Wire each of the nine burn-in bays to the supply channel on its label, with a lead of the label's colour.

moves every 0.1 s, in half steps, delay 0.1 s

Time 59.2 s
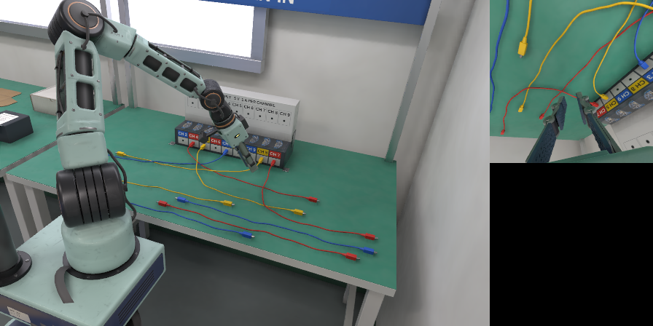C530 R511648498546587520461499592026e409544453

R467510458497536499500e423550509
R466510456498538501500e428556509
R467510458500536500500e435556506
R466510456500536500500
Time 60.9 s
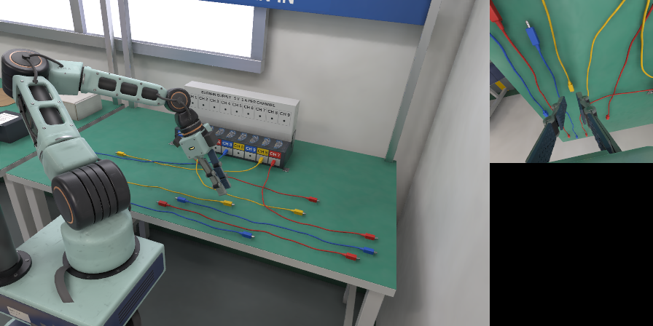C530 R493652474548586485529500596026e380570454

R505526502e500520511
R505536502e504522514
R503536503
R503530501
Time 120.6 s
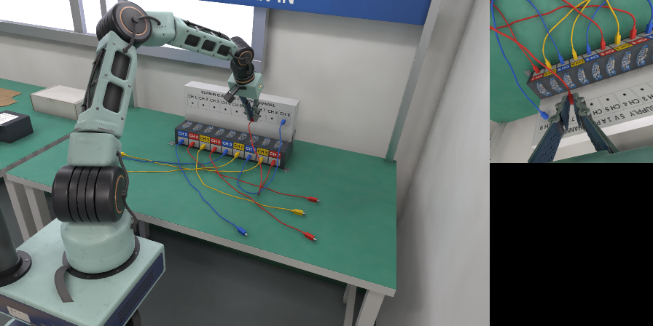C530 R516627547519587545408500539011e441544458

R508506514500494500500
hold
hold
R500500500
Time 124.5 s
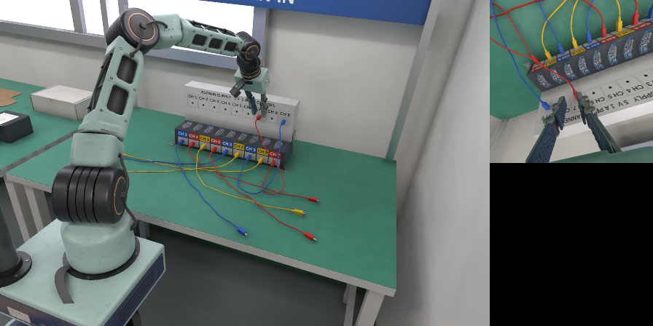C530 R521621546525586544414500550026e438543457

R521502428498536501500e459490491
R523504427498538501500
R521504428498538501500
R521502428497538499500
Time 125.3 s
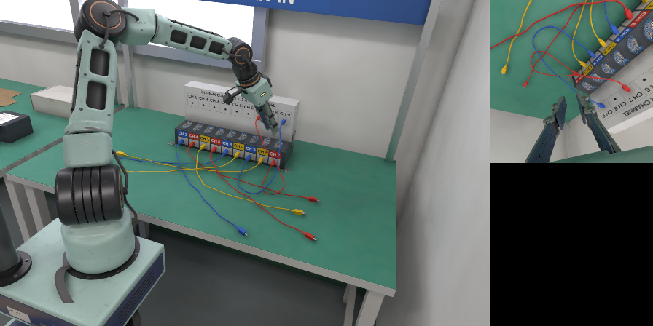C530 R530622514544586524454499589026e424541454

R521508428498538501500
R522512430498538501500
R523518427497538499500
R525528426497538499500
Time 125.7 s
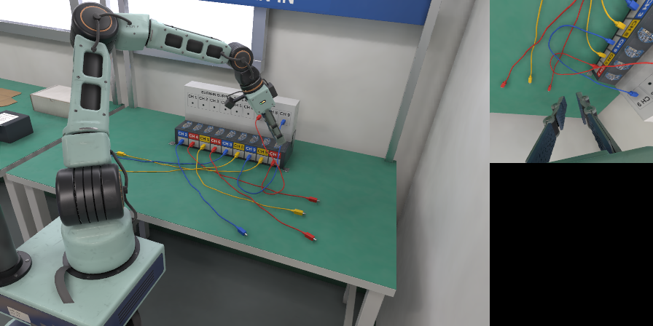C530 R534624498549587510481499598026e421546458

R524536429500538500500
R523538427500538500500
R523540427498536501500
R522540430498536501500e513542531
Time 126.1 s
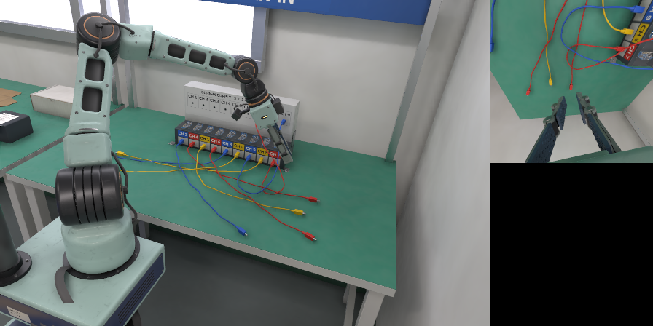C530 R539631482550587496509500600026e422552463

R525542426500538500500
R524540429499538498500
R525538426500538500500
R524538429498536501500
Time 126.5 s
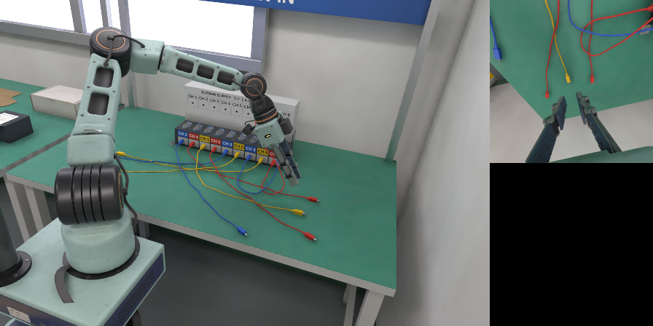C530 R545641464546586480540500591026e428561469

R525540426498538501500
R523538431500536500500
R521534437500532500500e542540517
R516528447500526500500
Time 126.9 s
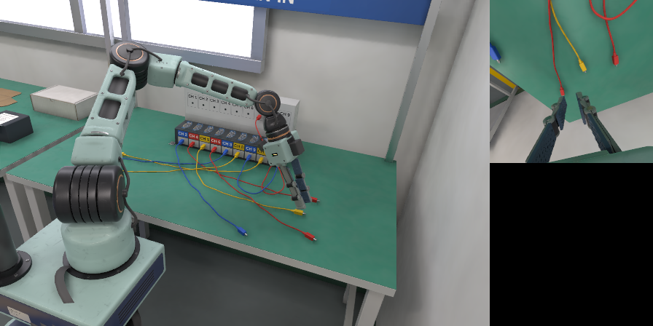C530 R550648450540587469561500579026e437570474

R512518467499518498500
R507510482500510500500
R503504492
hold
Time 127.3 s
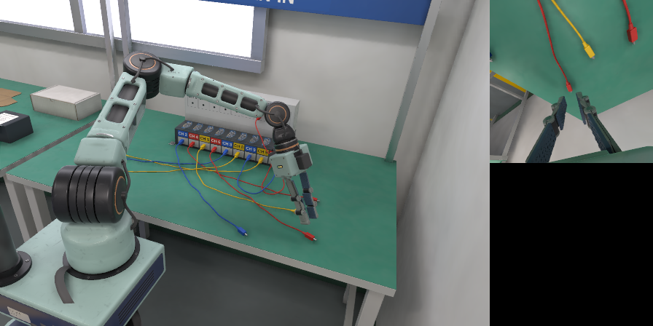C530 R552652444536587465570500571026e441573475

hold
hold
hold
R500508500
R502516499
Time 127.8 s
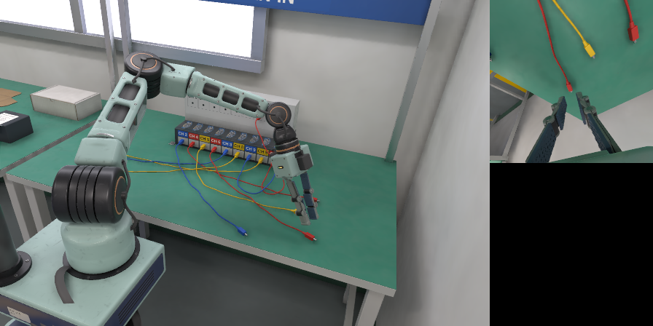C530 R552652444536587465570500572026e441573475

R503528497499498498500
R502536495499496498500
R501536497500496500500
R502532499
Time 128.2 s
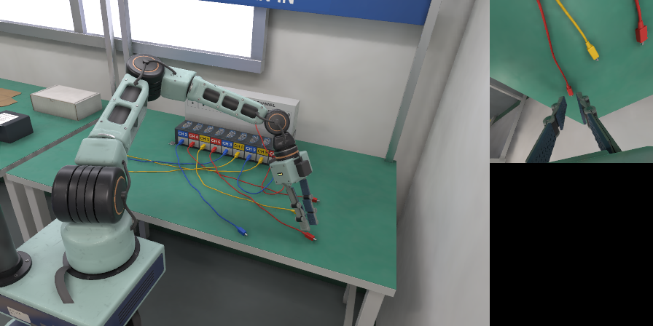C530 R552659443537586465568500573026e442575475

R501524497
R499516498
R500510500
hold
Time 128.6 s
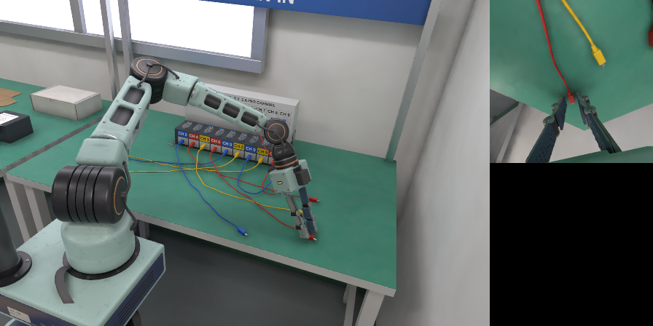C530 R553663443537586465568500573026e443576476

hold
R498500501500500500474
hold
hold
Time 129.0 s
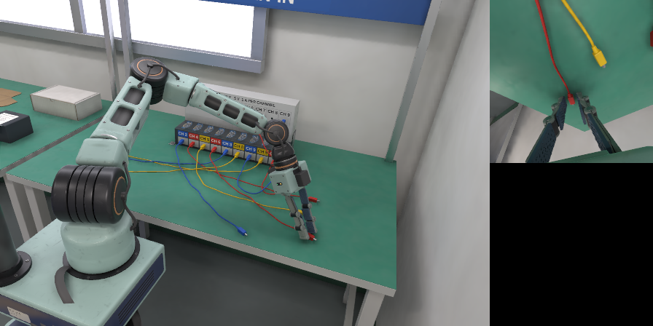C530 R553664443537586465568500573021e443576476

hold
hold
hold
hold
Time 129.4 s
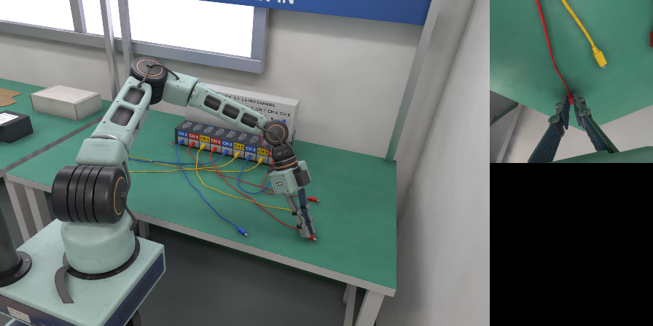C530 R553664443537586465568500573011e443576476

hold
R498490501500494500500
R496478502500488500500
R492460506500480500500e476464489
R486448513500474500500e466450482
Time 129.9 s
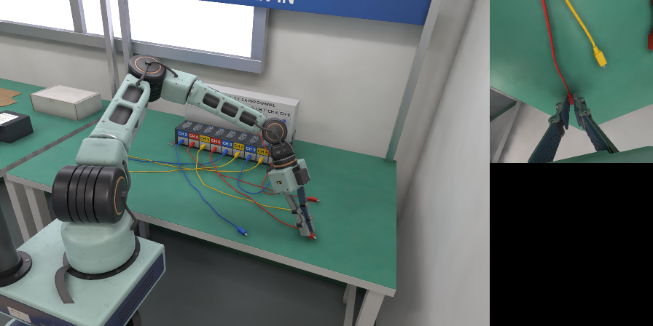C530 R552660443539586468563500577011e440571474

R478446529500470500500
R472450547500466500500
R465454565498464501500
R461458576498464501500
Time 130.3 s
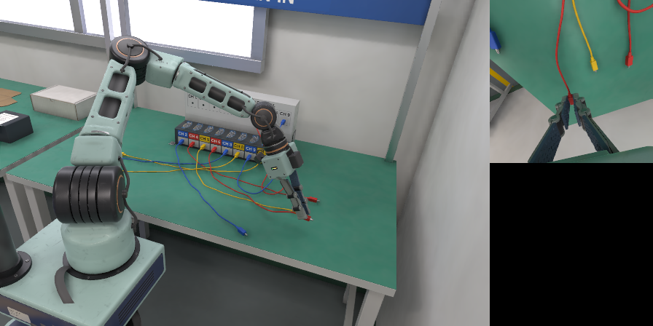C530 R547649451546586479543500590011e430559468

R459460581500464500500
R458458584502462499500
R458458584500462500500e456466469
R460460583500462500500e463470470
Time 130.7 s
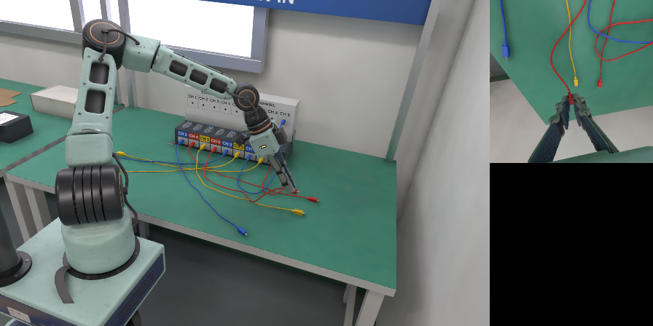C530 R538640469550586492516500599011e419551461

R460460583500464500500e471468469
R460458583501462502500e479466466
R459458581501462502500
R460460583500462500500
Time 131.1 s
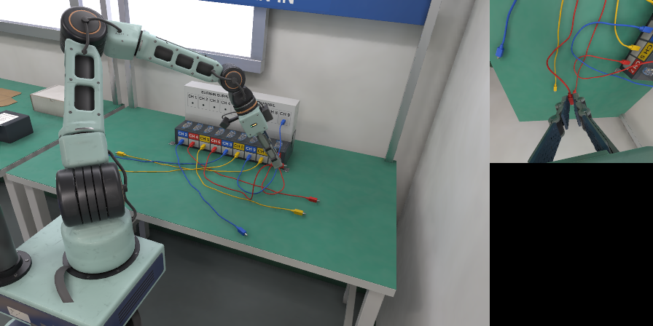C530 R529631487550586506488501599011e414544455

R460466583500462500500
R460474585503462501500
R462482579503464501500
R461490582500462500500
